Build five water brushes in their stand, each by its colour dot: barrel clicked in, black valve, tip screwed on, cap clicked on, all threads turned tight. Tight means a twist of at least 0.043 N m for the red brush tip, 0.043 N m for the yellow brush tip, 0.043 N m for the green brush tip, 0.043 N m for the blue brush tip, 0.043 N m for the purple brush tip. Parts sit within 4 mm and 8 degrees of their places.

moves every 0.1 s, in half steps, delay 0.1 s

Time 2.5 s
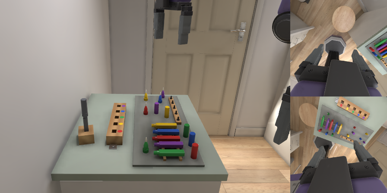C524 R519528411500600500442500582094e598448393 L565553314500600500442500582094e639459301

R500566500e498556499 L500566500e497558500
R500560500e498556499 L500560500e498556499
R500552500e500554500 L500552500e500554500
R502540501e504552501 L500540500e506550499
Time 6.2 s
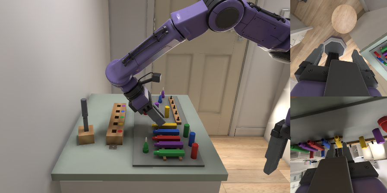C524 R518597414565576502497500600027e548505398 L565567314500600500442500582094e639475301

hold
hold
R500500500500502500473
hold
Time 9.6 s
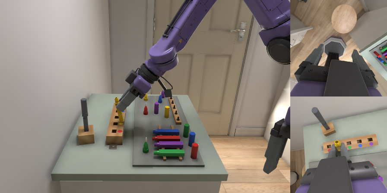C524 R481582412437578499497499600017e566474433 L565567314500600500442500582094e639475301

R486504495498500530500
hold
R497500500
hold
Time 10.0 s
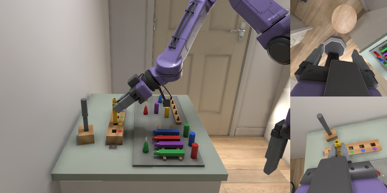C524 R479582411424565498497500600017e563483447 L565567314500600500442500582094e639475301

hold
R503504500499500502500
R502510501
R502516501
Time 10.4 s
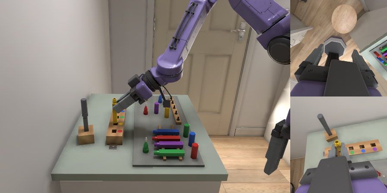C524 R479582411424565498497500600017e563483447 L565567314500600500442500582094e639475301

R502518501
R502518501
R500518500
R500512500
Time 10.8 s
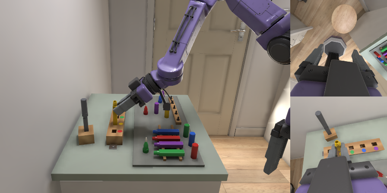C524 R479585411423564498497500600017e561486449 L565567314500600500442500582094e639475301

hold
R500502500
hold
hold
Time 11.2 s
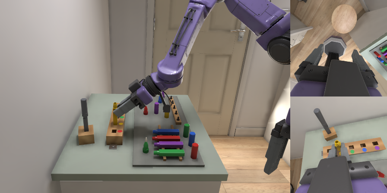C524 R479586411423564498497500600017e560487449 L565567314500600500442500582094e639475301

R500514500
R500528500
R500538500500500497500
R500544500
R498536499
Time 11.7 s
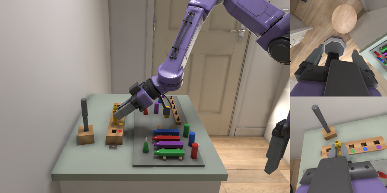C524 R479589411423563498498500600017e559489449 L566567314500600500442500582094e639475301

R497532500
R499514502
R502498501500498497500
R502496501
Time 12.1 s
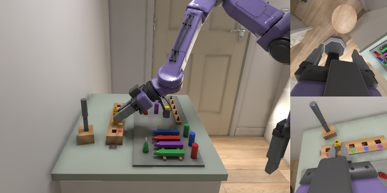C524 R479591411423563498498500600017e558490449 L566567314500600500442500582094e639475301

hold
hold
hold
hold
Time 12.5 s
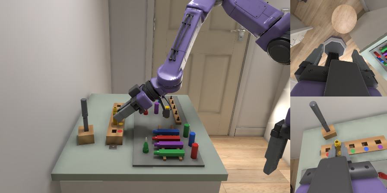C524 R479591411423564497497500600017e558490449 L565567314500600500442500582094e639475301

hold
R501496498500500500510
R501496498500500500509
hold
hold
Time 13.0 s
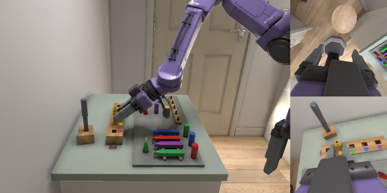C524 R479590411423564498497500600026e559489449 L565567314500600500442500582094e639475301

R507496500500500497500
R519484501500500490500
R532478501501500478500e526452477
R537478500502500467500
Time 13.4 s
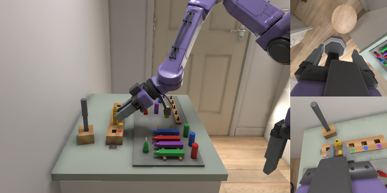C524 R481589411425566497497501600026e559488449 L565568314500600500442500582094e639475301

R537484497502500460500
R531490495501500464500
R529500501503502465500e526442341
R526498499501502471500e532462277
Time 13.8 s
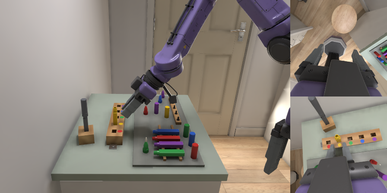C524 R487587411440580498497500600026e564477438 L565567314500600500442500582094e639475301

R523492495501500471500e543498218
R530486482499500467500e548532234
R540488479500498458500e540552300
R550494485501500451500
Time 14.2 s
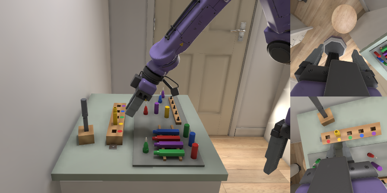C524 R491586410454589498497501600026e570474400 L565567314500600500442500582094e639475301

R552498493503500448500
R552500496503500448500
R549500493502500450500
R550500492502500450500
